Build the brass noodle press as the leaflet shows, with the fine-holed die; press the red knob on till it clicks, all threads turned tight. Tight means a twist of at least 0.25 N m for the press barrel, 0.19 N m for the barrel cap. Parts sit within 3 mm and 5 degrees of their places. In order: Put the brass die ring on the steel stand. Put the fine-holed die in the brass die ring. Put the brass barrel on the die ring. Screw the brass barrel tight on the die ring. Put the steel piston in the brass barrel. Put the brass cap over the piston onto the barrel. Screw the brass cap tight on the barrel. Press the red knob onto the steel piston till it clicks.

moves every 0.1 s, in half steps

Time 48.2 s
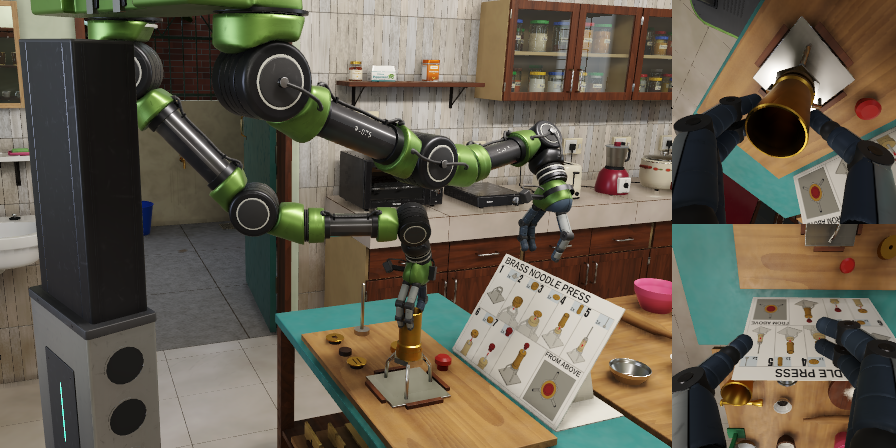C515 R611603583489599495455499589061t500460645i512539646m488538646e538551551 L544651594488598483558521579043t500531645i512471647m488471647e454584585

L498496499501626498500
L498496499501610498500
L498496499500588500500
L497496500500554500500
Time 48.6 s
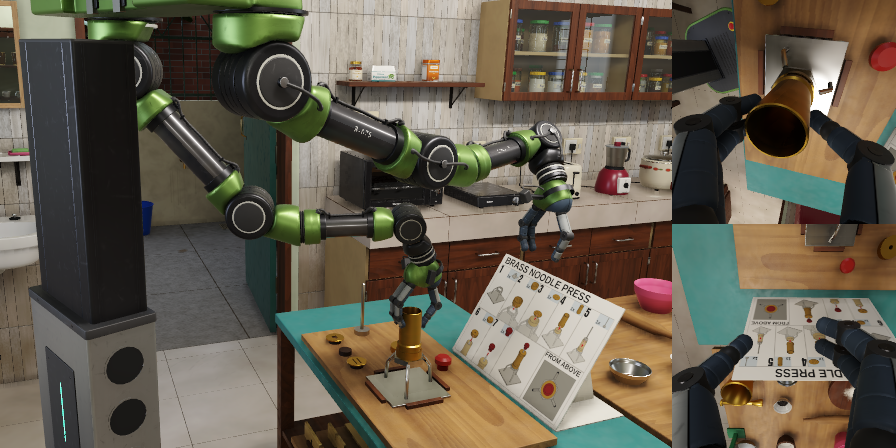C515 R611603583489599495455499589061t500460645i512539646m488538646e538551551 L544651594480598494593521531043t500531645i512471647m488471647e452586586

hold
hold
L497496500498502499500
hold
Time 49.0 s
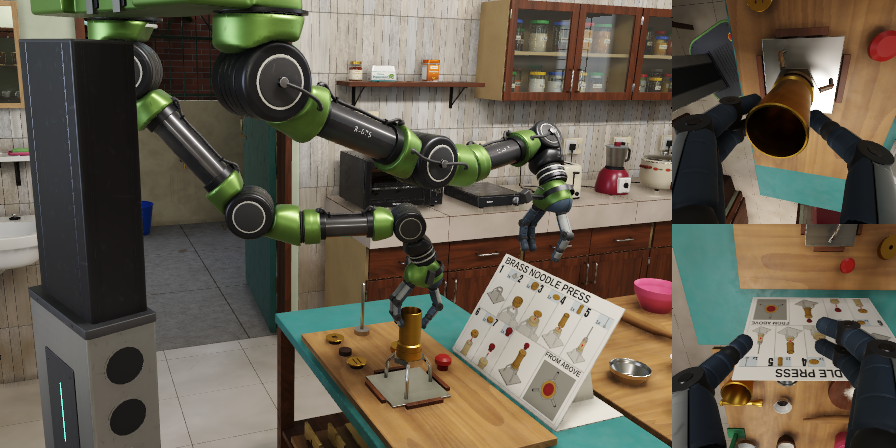C515 R611603583489599495455499589061t500460645i512539646m488538646e538551551 L544651594480598495595521524043t500531645i512471647m488471647e452586586

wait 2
Lt500489498i500509498m500509498
L496496499500498500500t500499500i500501500m500501500
L496496502500484500500t500501500i500498500m500498500
L496498502500464500500t500502500i500497500m500497500
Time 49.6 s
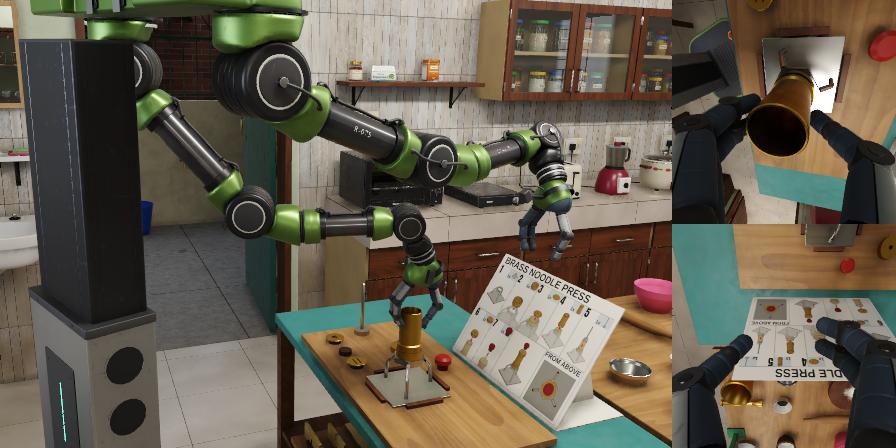C515 R611603583489599495455499589061t500460645i512539646m488538646e538551551 L544650594480598494594521526046t500533645i512469647m488470647e452586586

L495498504500432500500t500503500i500496500m500497500
L493498502500402500500t500506500i500494500m500494500
L493498502500380500500
L493498502501368498500t500502500m500497500
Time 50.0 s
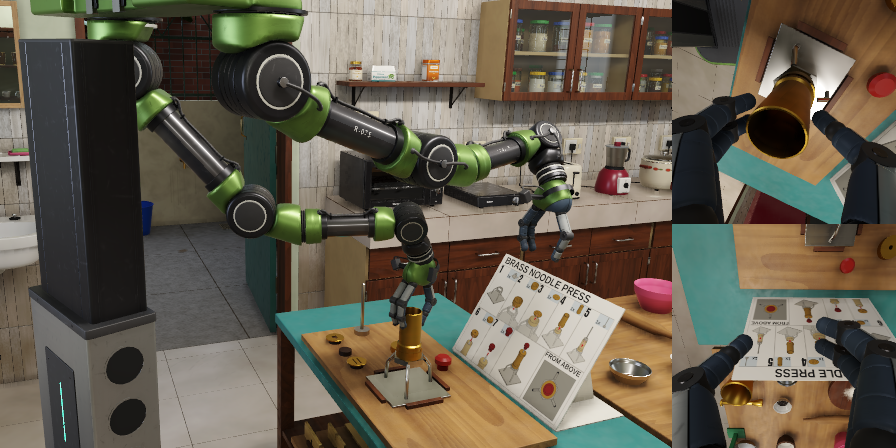C515 R611603583489599495455499589061t500460645i512539646m488538646e538550551 L544650594485598485570521568057t500538645i512464647m488464647e453585585

L493498502501364498500i500499500
L494498501501362498500
L494498501500362500500
L494498501500360500500
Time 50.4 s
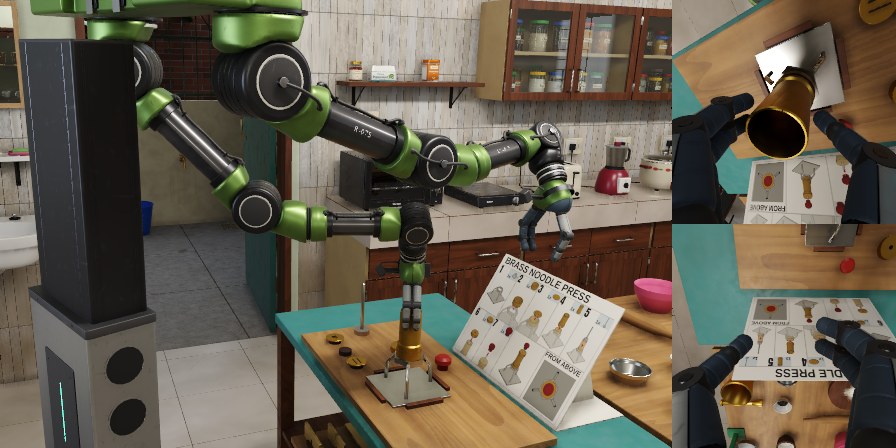C515 R611603583489599495455499589061t500460645i512539646m488538646e538551551 L543651594499598479509521597058t500538645i512463647m488463647e456582585

L494496501502360501500
L493496500502360501500
L493496500500362500500
L493496500500362500500
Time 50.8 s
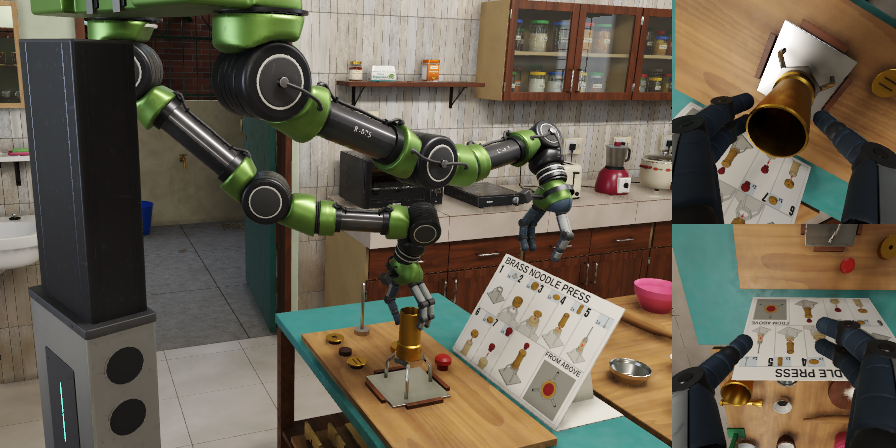C515 R611603583489599495455499589061t500460645i512539646m488538646e538551551 L543650594517598486427521565058t500538645i512463647m488463647e461578585

L494498498499362502500
L494498498499362502500
L494498498499362502500
L495498496500362500500
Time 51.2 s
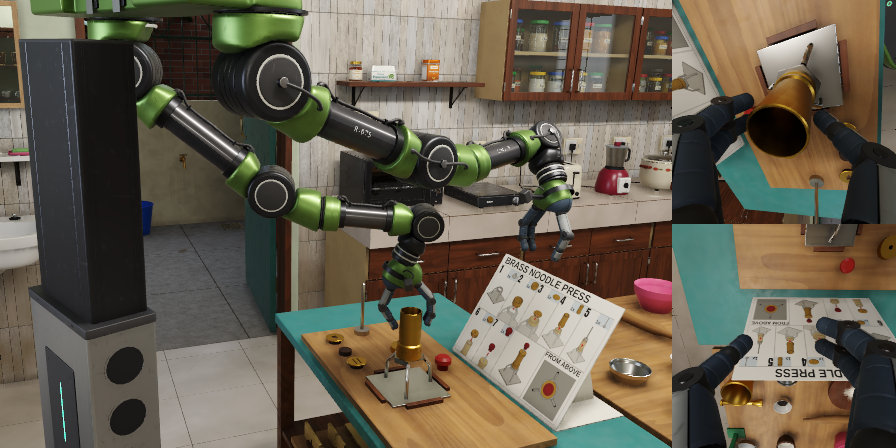C515 R611603583489599495455499589061t500460645i512539646m488538646e538551551 L543651593521598502403522491058t500538645i512463647m488463647e463575587

L495496496500360500500
L495496496498360499500
L497496498498360499500
L497498498497362500500
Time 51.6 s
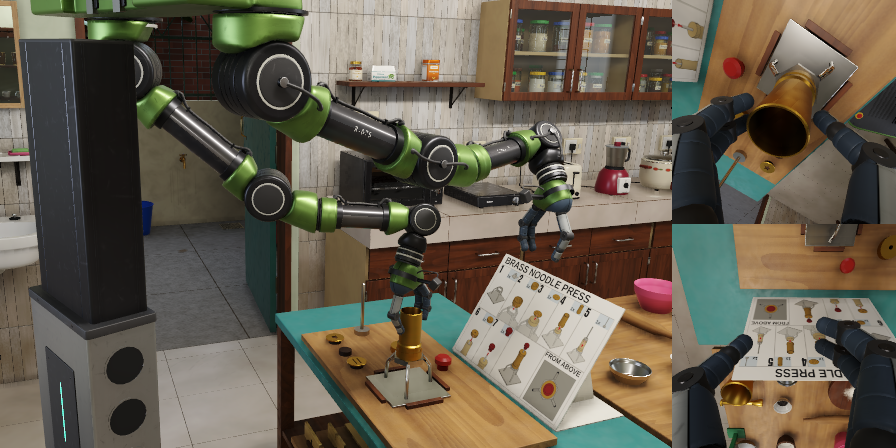C515 R611603583489599495455499589061t500460645i512539646m488538646e538551551 L543650593513598518441522422058t500538645i512463647m488463647e461578589

L498498499497362500500
L498498499498364499500
L498498499498382499500
L498498499498406499500
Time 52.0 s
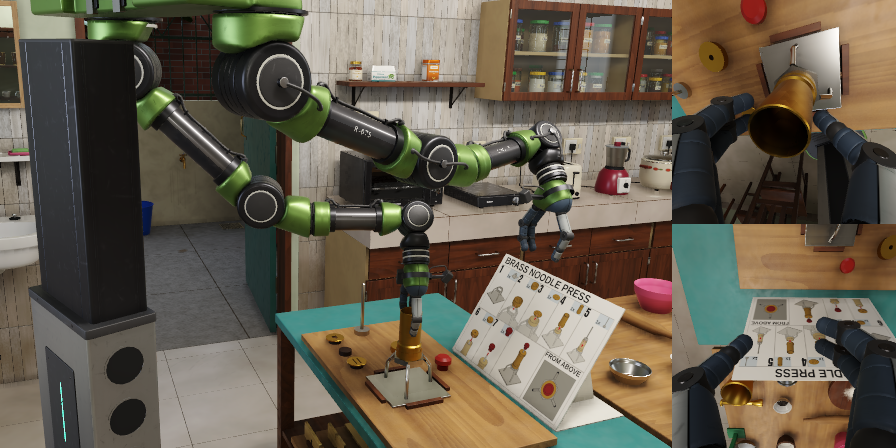C515 R611603583489599495455499589061t500460645i512539646m488538646e538551551 L544650593497598521514522403058t500538645i512463647m488463647e457582589

L498498499498442499500
hold
L496498499500490500500
hold
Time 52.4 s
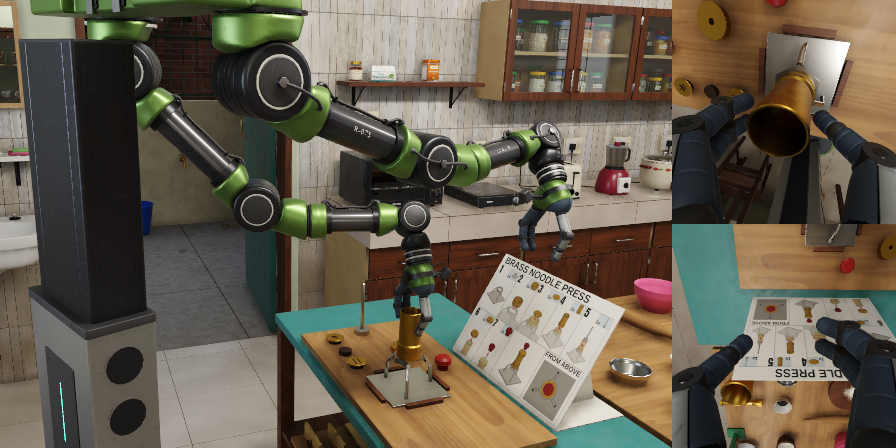C515 R611603583489599495455499589061t500460645i512539646m488538646e538551551 L544650593492598519538521410058t500538645i512463647m488463647e455583589

hold
hold
Lt500495501i500505500m500505500
hold
Lt500495500i500505500m500505500
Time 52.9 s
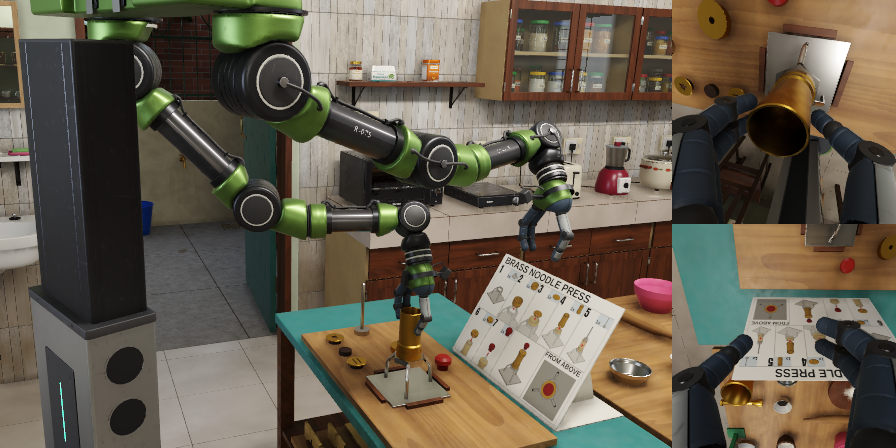C515 R611603583489599495455499589061t500460645i512539646m488538646e538551551 L544650593492598519538521410050t500534646i512467647m488467647e455583589

L497498500501502498500t500499500i500506500m500506500
L497498500501514498500i500506500m500506500
L496498499500534500500i500502500m500506500
L493498500500564500500t500494499i500503499m500503499
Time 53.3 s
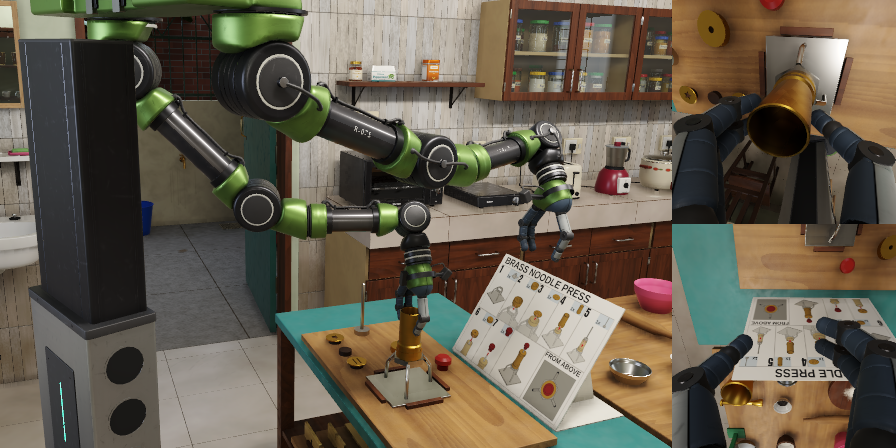C515 R611603583489599495455499589061t500460645i512539646m488538646e538551551 L543650593494598521527521406047t500534646i512470647m488471647e455583589

L493498500500590500500t500485496i500509497m500508497
L493498500500610500500t500478494i500515496m500514496
L493498500500620500500t500477493i500516496m500515496
L493496502500626500500i500517496m500516496
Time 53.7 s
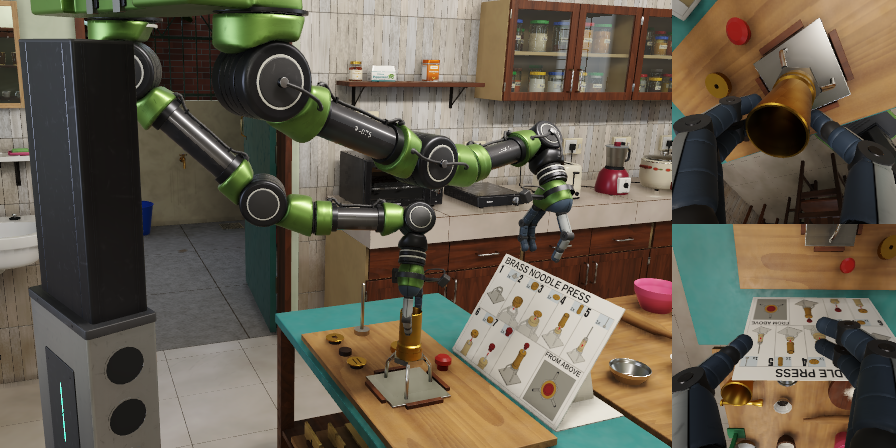C515 R611603583489599495455499589061t500460645i512539646m488538646e538551551 L543651593508598520466522409043t500532645i512471646m488472646e458580589

L493496502500628500500
L493496502502628501500
L493496502502628501500
L495496504502628501500
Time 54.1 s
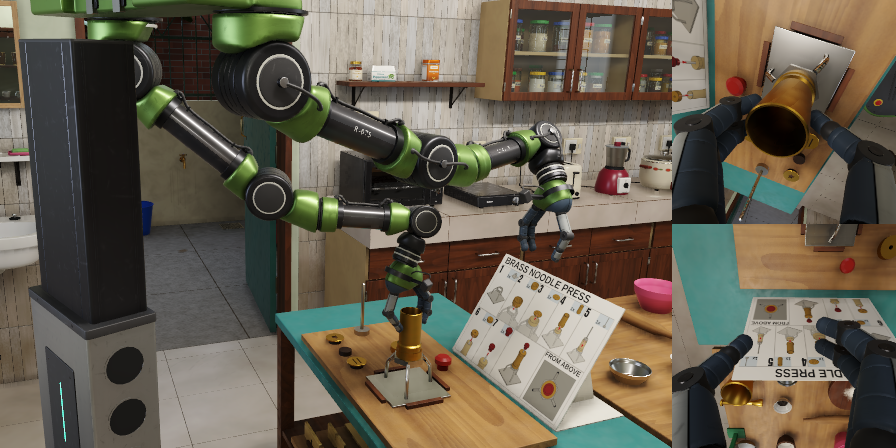C515 R611603583489599495455499589061t500460645i512539646m488538646e538551551 L543651593520598509412522457043t500531645i512471647m488472646e462576588

L495496504502628501500
L495496504502628501500
L495496504502628501500
L495496504502628501500
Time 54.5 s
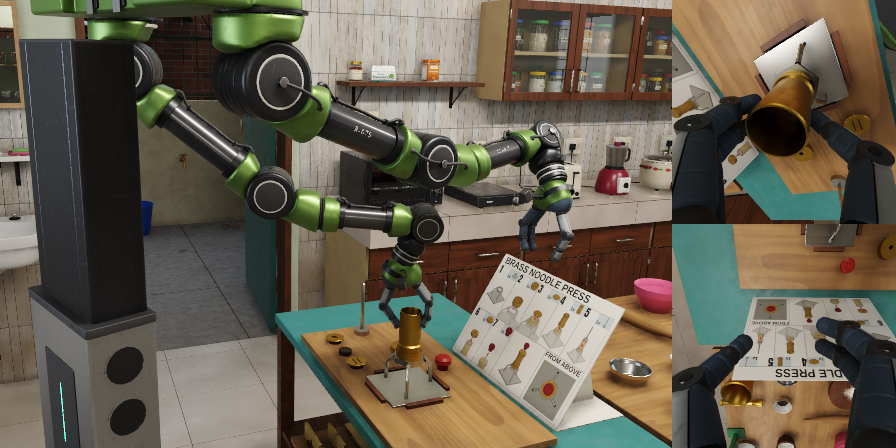C515 R611603583489599495455499589061t500460645i512539646m488538646e538551551 L543651594521598494407522529043t500531645i512471647m488472647e463575587

L496496505502628501500
L498496503502628501500
L498496503502628501500
L498496503502628501500
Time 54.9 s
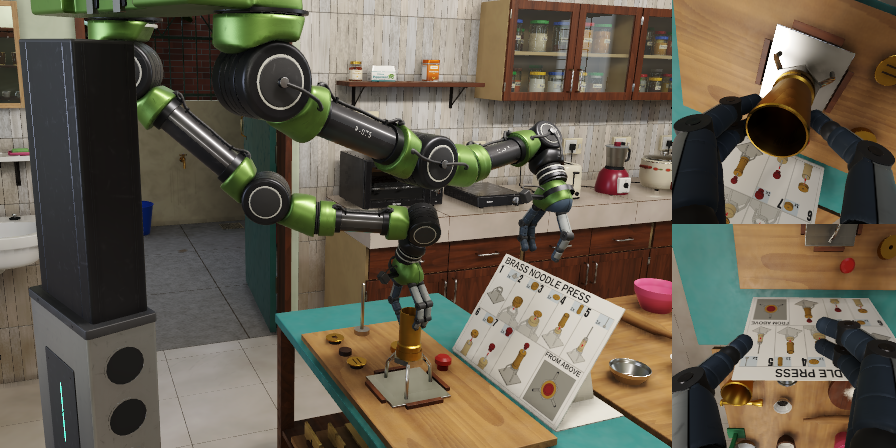C515 R611603583489599495455499589061t500460645i512539646m488538646e538551551 L544651594512598483445521581043t500531645i512471647m488472647e461578585

L498496503501630498500
L499496502501630498500
L499496502501628498500
L500496500503628500500
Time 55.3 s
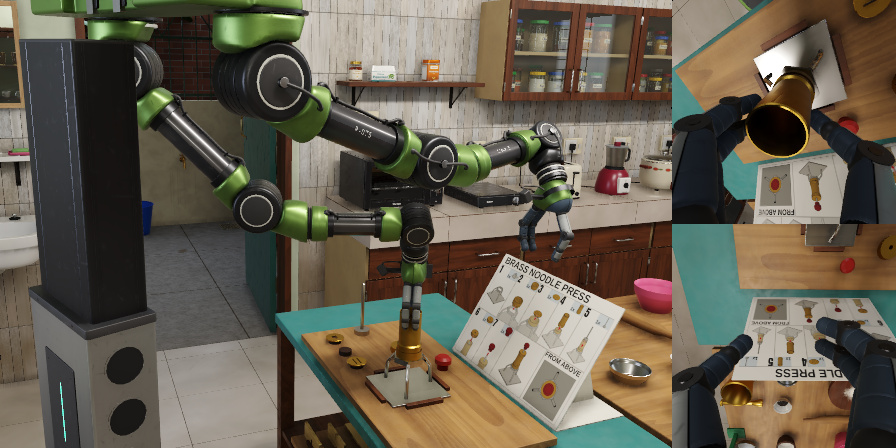C515 R611603583489599495455499589061t500460645i512539646m488538646e538551551 L544651594495598480525521595043t500531645i512471647m488472647e456583585

L498496499501628498500
L498496499501628498500
L498496499501624498500
L498496499501608498500
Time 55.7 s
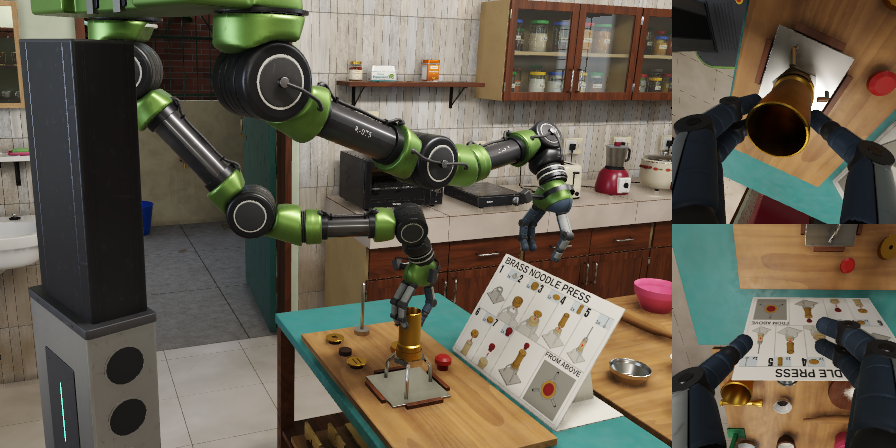C515 R611603583489599495455499589061t500460645i512539646m488538646e538551551 L544651594483598488578521560043t500531645i512471647m488472646e453586585

L498496499498588499500
L498496499498556499500
hold
hold
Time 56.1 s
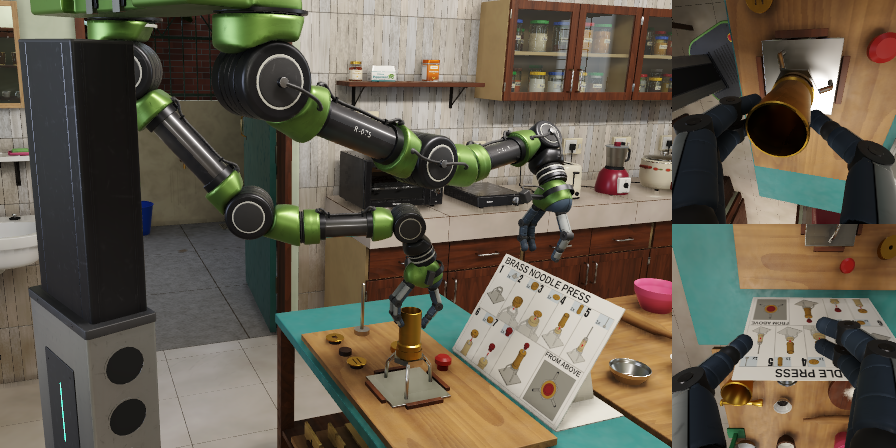C515 R611603583489599495455499589061t500460645i512539646m488538646e538551551 L544651594480598496595520524043t500531645i512471647m488472646e452586586

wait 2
Lt500484496i500513497m500513497
L497496500498498499500t500495499i500505499m500504499
L497496500500484500500t500501500i500499500m500499500
L496496502500464500500t500502500i500498500m500498500
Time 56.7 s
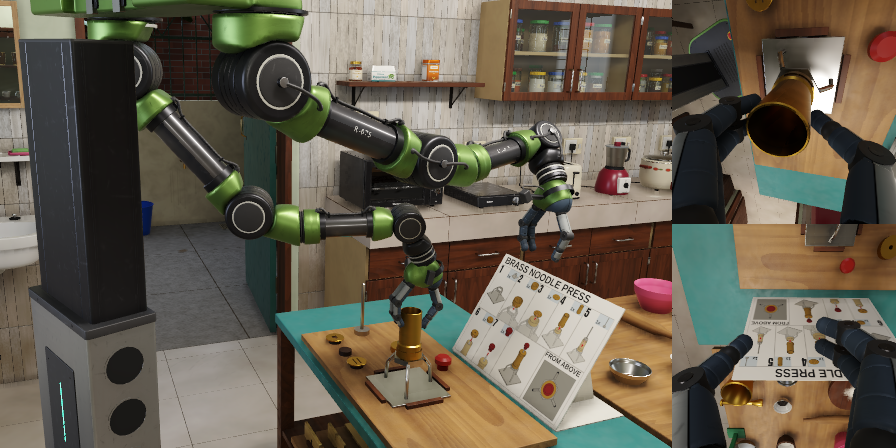C515 R611603583489599495455499589061t500460645i512539646m488538646e538550551 L544651594480598495595521525044t500532645i512470647m488471647e452586586

L494498501500432500500t500503500i500497500m500497500
L493498502500402500500t500504500i500496500m500497500
L493498502500380500500t500505500i500494500m500494500
L493498502501368498500t500502501m500495500
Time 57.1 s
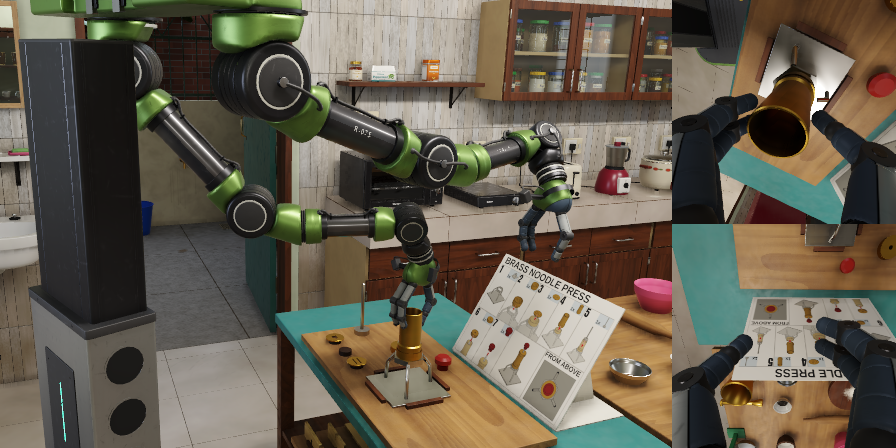C515 R611603583489599495455499589061t500460645i512539646m488538646e538550551 L544651594485598485570521568054t500537645i512466647m488466647e453585585

L493498502501364498500i500497500m500497500
L496498502501362498500
L494498501500360500500
L494498501500360500500
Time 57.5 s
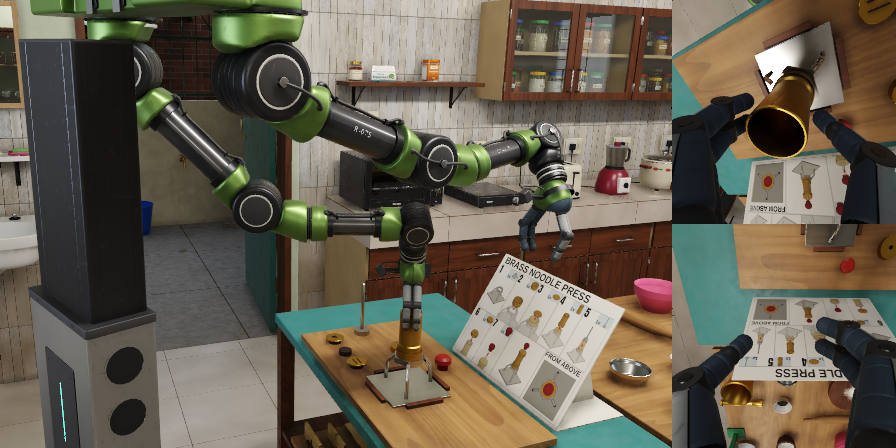C515 R611603583489599495455499589061t500460645i512539646m488538646e538551551 L543651594499598479509521597057t500538646i512463647m488463647e457582585

L493498500500360500500t500501500
L493496500502362501500
L493498500502362501500
L493496500500362500500
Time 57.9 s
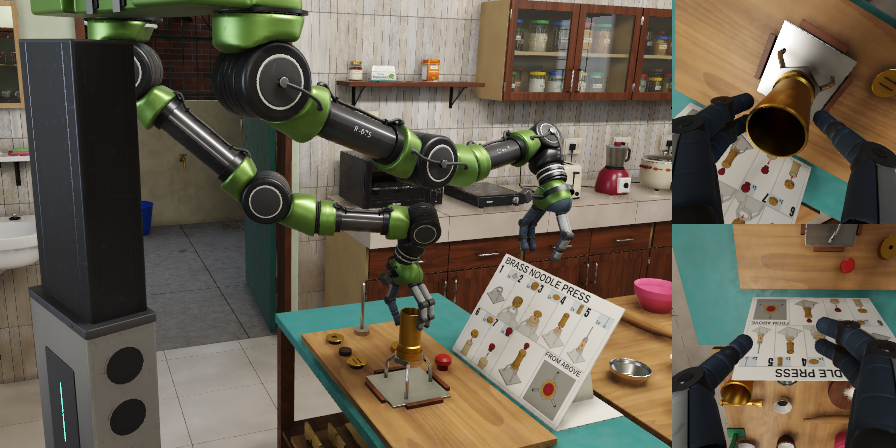C515 R611603583489599495455499589061t500460645i512539646m488538646e538551551 L543651594515598485434521572058t500538646i512463647m488463647e461577585

L491498498500362500500
L494496498500360500500
L495498496499360502500
L495498496499360502500
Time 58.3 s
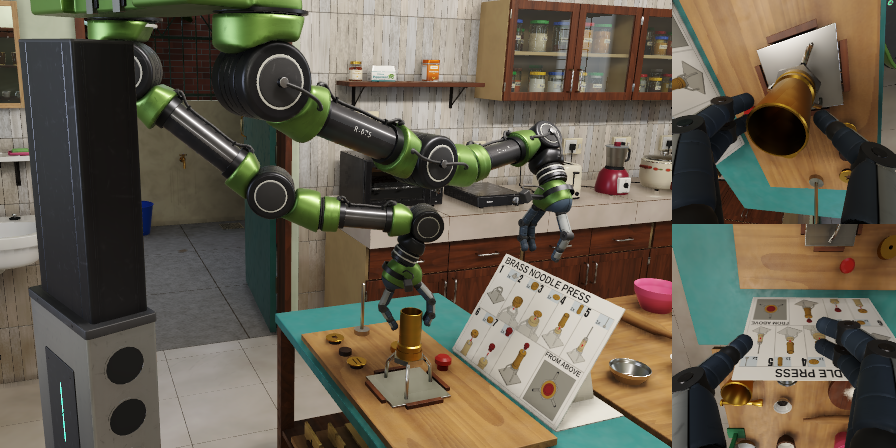C515 R611603583489599495455499589061t500460645i512539646m488538646e538551551 L543651594522598503403522491058t500538646i512463647m488463647e463575587

L495496496497362500500
L497496498498362499500
L497498498498362499500
L497498498500360500500
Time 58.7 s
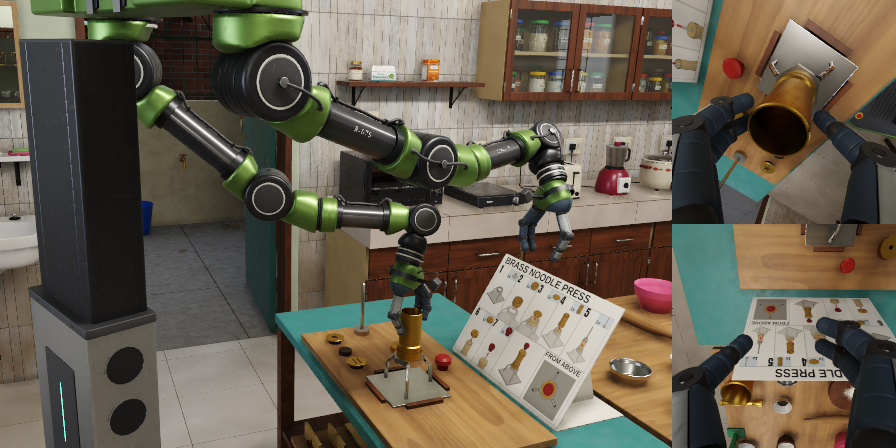C515 R611603583489599495455499589061t500460645i512539646m488538646e538551551 L544651593513598517441522423058t500538646i512463647m488463647e461577589

L498498499498360499500
L498498499498364499500
L498498499498382499500
L498498499498406499500
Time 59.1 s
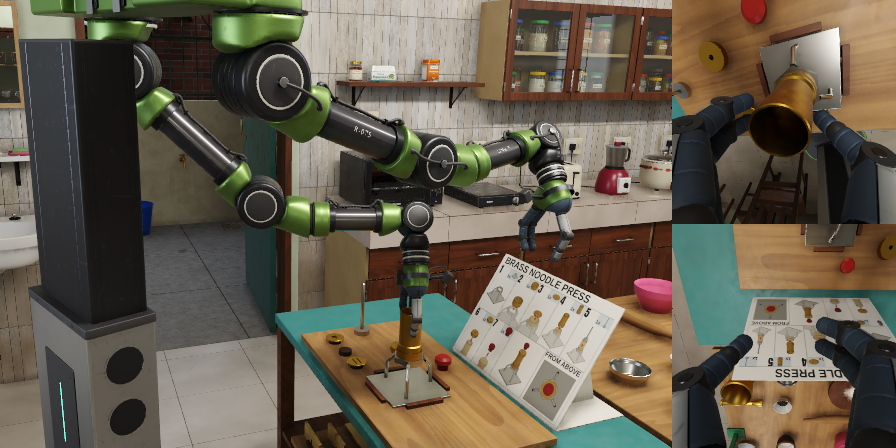C515 R611603583489599495455499589061t500460645i512539646m488538646e538551551 L544651593499598522506522403058t500538646i512463647m488463647e457582589

L498496499498442499500
L497498498498472499500
hold
hold
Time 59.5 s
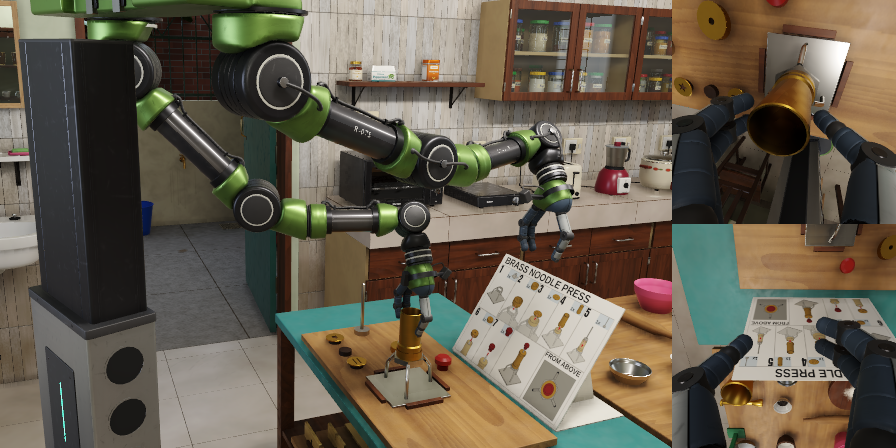C515 R611603583489599495455499589061t500460645i512539646m488538646e538551551 L544651593492598519538521410058t500538646i512463647m488463647e455583589

hold
Lt500496500i500504500m500504500
L496498502t500495500i500505500m500505500
Lt500495500i500505500m500505500
L496498502500502500500t500494500i500505500m500505500
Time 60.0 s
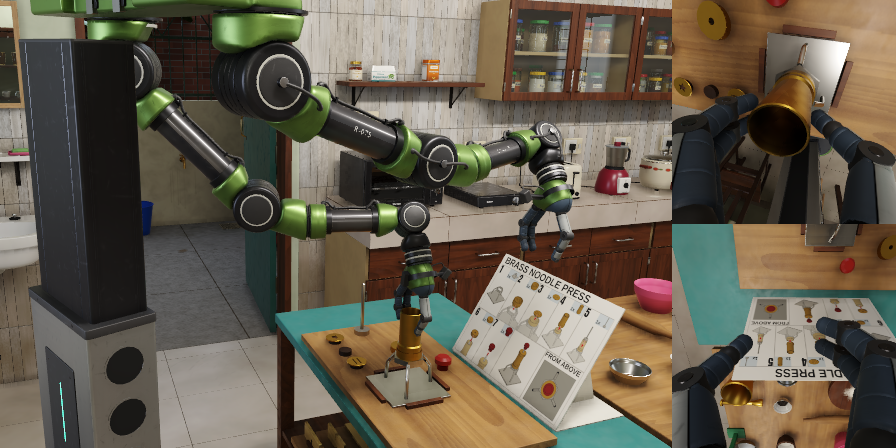C515 R611603583489599495455499589061t500460645i512539646m488538646e538551551 L544651593492598519538521410050t500535646i512467647m488467647e455583589

L496498499500514500500t500499500i500505500m500505500
L494498501500530500500i500506500m500505500
L493498500500558500500t500496499i500502499m500502499
L493498500500584500500t500489497i500506498m500505498
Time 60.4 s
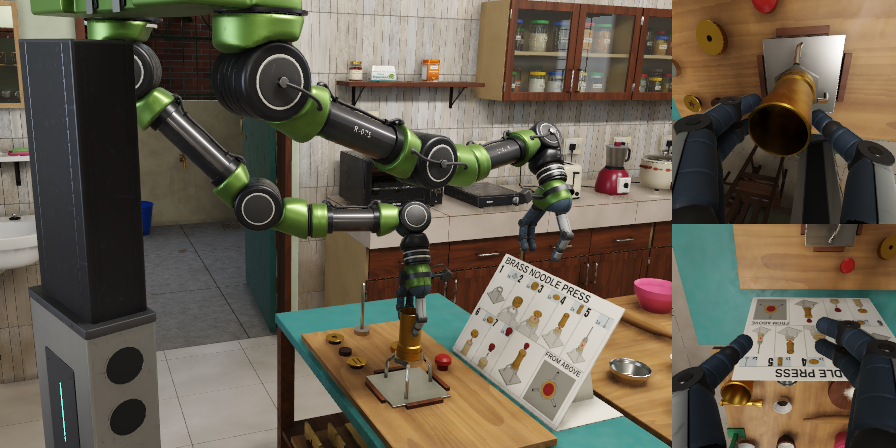C515 R611603583489599495455499589061t500460645i512539646m488538646e538551551 L543651593495598520523521405046t500534646i512470647m488471647e456583589

L493498500500604500500t500483496i500509498m500509498
L493498500500614500500t500482495i500511497m500511497
L493496502500618500500
L493496502502618501500t500484496i500512497
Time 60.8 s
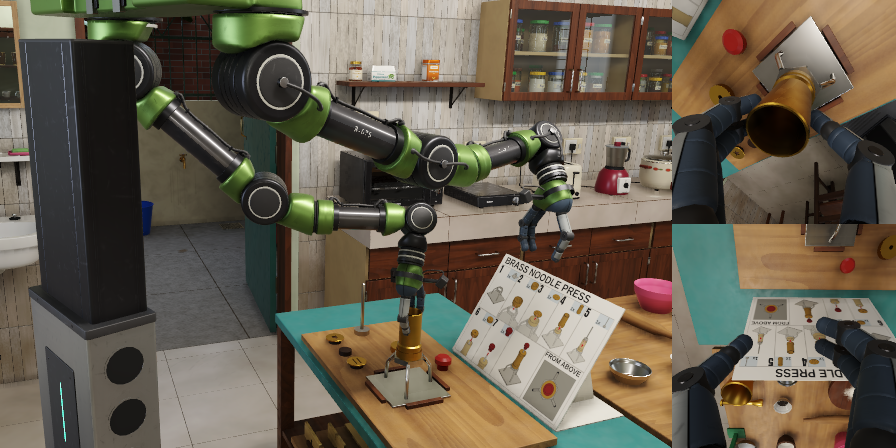C515 R611603583489599495455499589061t500460645i512539646m488538646e538551551 L543651593510598518454521414044t500532645i512471646m488471646e459579589

L493496502502620501500
L493496502502620501500
L495496504500620500500
L495496504500616500500
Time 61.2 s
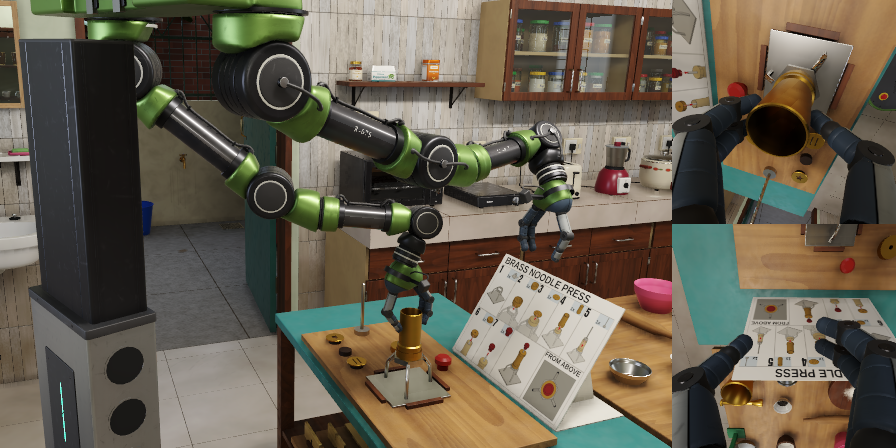C515 R611603583489599495455499589061t500460645i512539646m488538646e538551551 L543651594520598508409521464044t500532645i512471646m488471646e463576588

L495496504502602501500
L493496502502584501500
L494496501502568501500
L494496501500556500500
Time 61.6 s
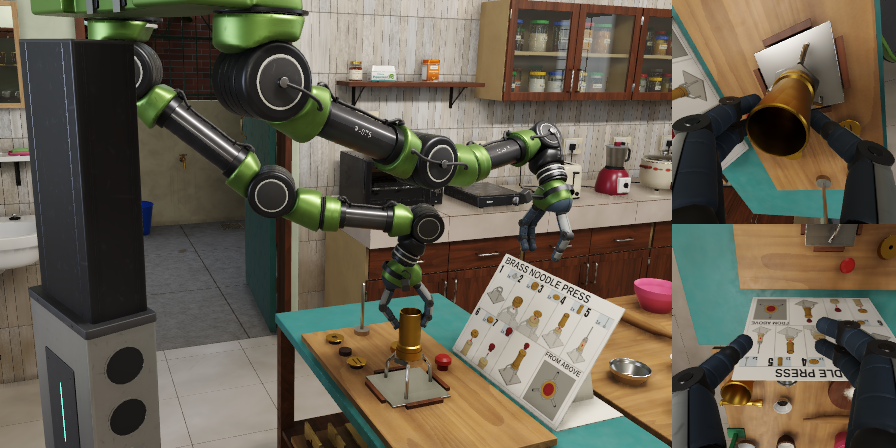C515 R611603583489599495455499589061t500460645i512539646m488538646e538551551 L543651594521598498403521512043t500532645i512471646m488471646e463575587

L496496502500550500500
L496496502500548500500
L496496502501546498500
L494496501501546498500
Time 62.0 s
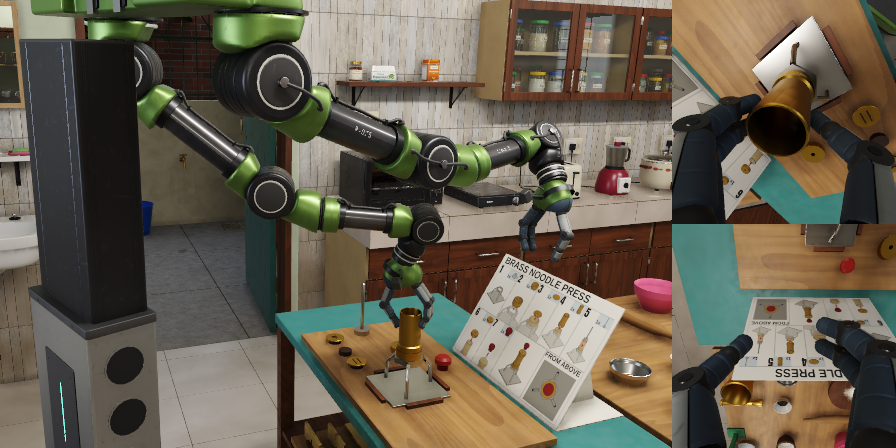C515 R611603583489599495455499589061t500460645i512539646m488538646e538551551 L543651594519598492410521539043t500531645i512471646m488471646e463575586

L494496501501546498500
L496496502500548500500
L496496502502548501500
L496496502502546501500
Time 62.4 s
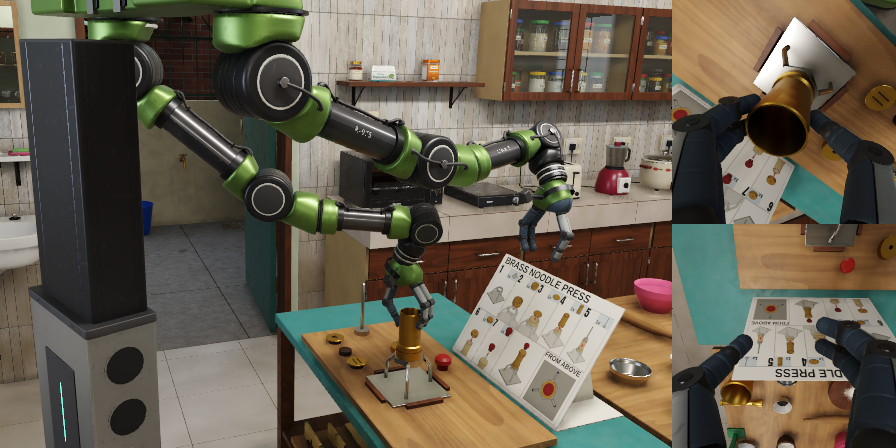C515 R611603583489599495455499589061t500460645i512539646m488538646e538551551 L543651594517598487422521559043t500531645i512470646m488471646e462577586

L496496502501536498500
L496496502501528498500
L496496502501522498500
L496498499500496500500
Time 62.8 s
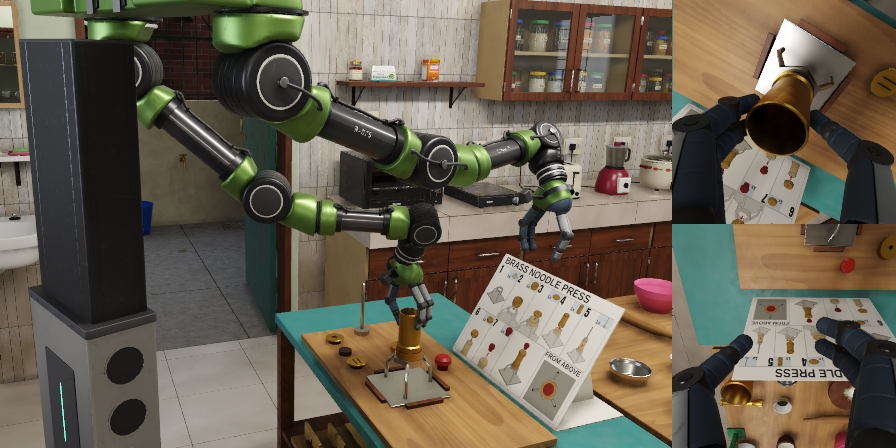C515 R611603583489599495455499589061t500460645i512539646m488538646e538551551 L543651594514598485435520573043t500531645i512470647m488471646e461578585

hold
hold
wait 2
Lt500490498i500510498m500508498
L494496501t500497500i500503500m500502500
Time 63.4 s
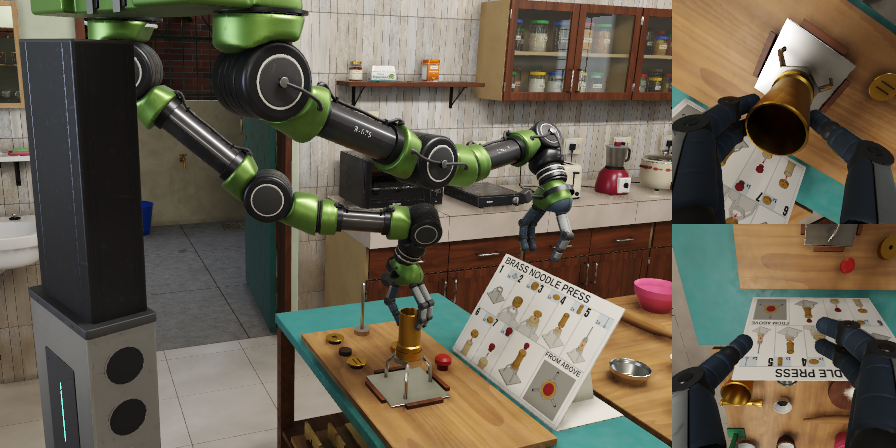C515 R611603583489599495455499589061t500460645i512539646m488538646e538551551 L543651594514598486431520569044t500531645i512470647m488471646e462577585

L494484501t500501500i500499500m500499500
L494470501t500502500i500498500m500498500
L496450499t500503500i500497500m500497500
L496438502t500504500i500496500m500495500
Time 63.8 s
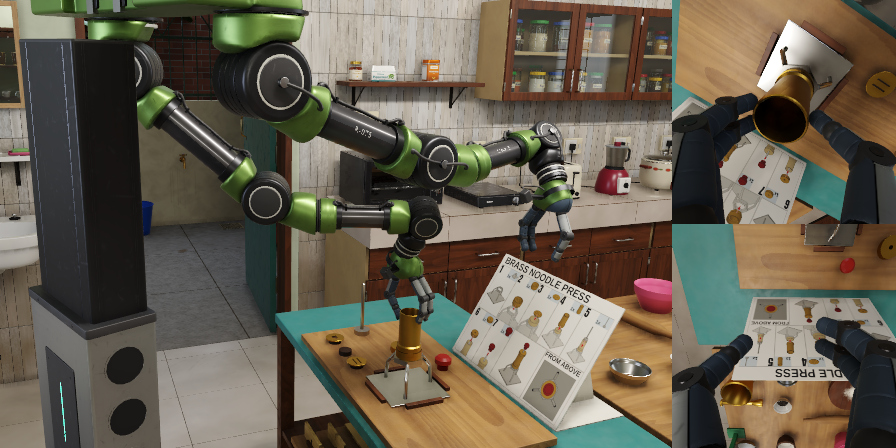C515 R611603583489599495455499589061t500460645i512539646m488538646e538551551 L543646594515598486431521569050t500534645i512467647m488468647e461578585

L498436509497498498500t500506500i500494500m500493500
L501444526494492495500
L496466569480476490500
L485490611464458488500t500502500
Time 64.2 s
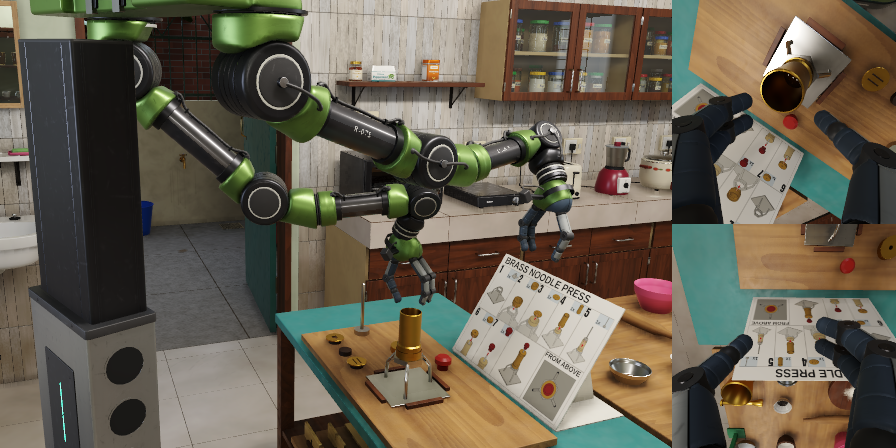C515 R611603583489599495455499589061t500460645i512539646m488538646e538550551 L543638600519596480426527562060t500539645i512461647m488462647e459579588

L469512639451440486500
L460522645443430480500
L459526636439424472500
L464524625437420463500
